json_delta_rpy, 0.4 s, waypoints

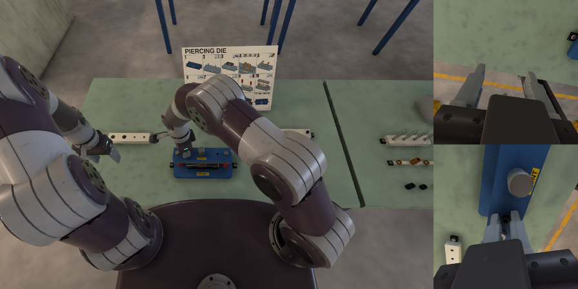R 384 117 994, 0 -1 -100, -92 -38 1, 18. L 330 380 1054, -1 0 -100, 0 -100 0, 63. Base. Head -1 61. Camera 8 2 1733, 48 -1 -88, -1 -100 0

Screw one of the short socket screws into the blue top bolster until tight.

{"right": {"position": {"x": 0.4, "y": -0.3, "z": 0.5}, "rotation": {"roll": 0.4, "pitch": 0.4, "yaw": 54.7}}, "left": {"position": {"x": 0.2, "y": -0.7, "z": 0.2}, "rotation": {"roll": 0.2, "pitch": 0.0, "yaw": 0.1}}, "base": {"forward": 0.1, "left": -0.2, "turn_left": 0.0}, "head": {"pan": -0.1, "tilt": 0.0}}
